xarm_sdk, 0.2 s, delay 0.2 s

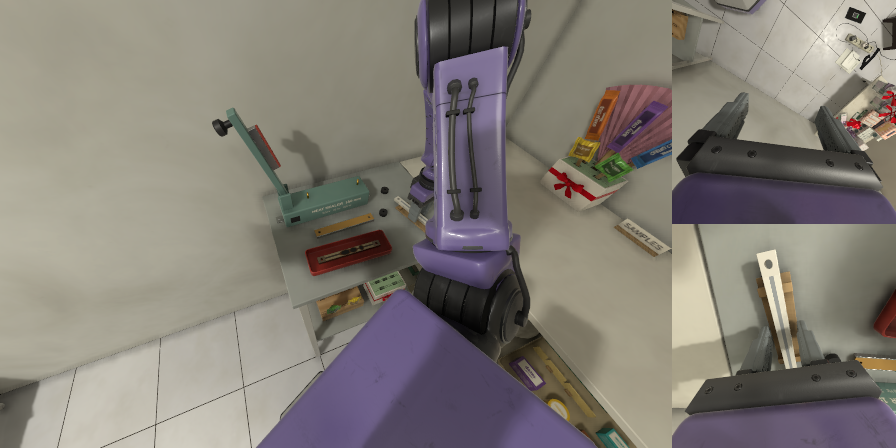R 263 -563 27, 0 0 -100, 14 99 0, 36. L 459 401 302, 0 0 -100, 0 100 0, 94. Head -45 52. Camera 103 -53 583, 43 -43 -79, -71 -71 0
right.set_servo_cartesian([263.3, -562.8, 27.3, -180.0, 0.0, 171.8])
right.set_gripper_position(330)
left.set_servo_cartesian([459.5, 400.9, 301.6, -180.0, 0.0, -180.0])
left.set_gripper_position(850)
head.move(-45.0, 52.1)

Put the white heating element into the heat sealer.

right.set_servo_cartesian([263.5, -563.0, 32.1, -180.0, 0.0, 171.8])
right.set_gripper_position(82)
left.set_servo_cartesian([459.4, 401.0, 301.7, -180.0, 0.0, -180.0])
head.move(-44.9, 52.1)
